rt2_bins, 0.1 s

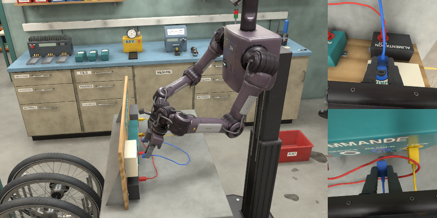R 552 -42 74, 42 -3 -91, -8 -100 0, 17. L 574 246 185, 42 -3 -91, 8 100 0, 17. Base. Camera 654 1340 974, -13 -88 -46, -99 16 -3

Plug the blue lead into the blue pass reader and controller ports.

0 132 128 128 128 128 128 255 132 128 128 128 128 128 255 128 128 128
